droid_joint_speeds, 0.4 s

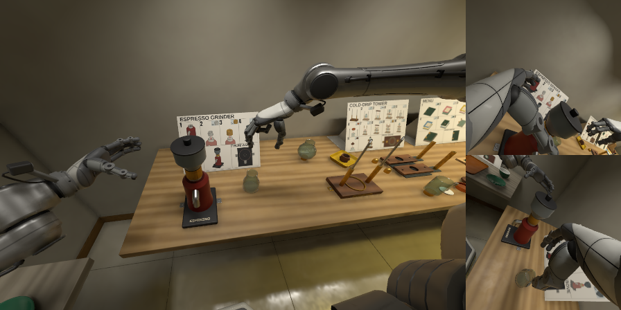R joints 102 87 -89 128 116 -46 -10, 534 -216 303, 0 0 -100, 41 91 0, 71, tips 11 7 134, 26 94 136, 7 95 135, -11 44 71. L joints 14 72 -25 138 24 -17 132, 540 177 322, 14 -98 -14, -99 -15 1, 104, tips 7 27 125, 25 -129 124, 7 -129 125, -12 -129 121. Torso joints 659. Base. Head -13 39. Camera 138 -18 608, 76 -17 -63, -22 -98 0

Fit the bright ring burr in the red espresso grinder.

done
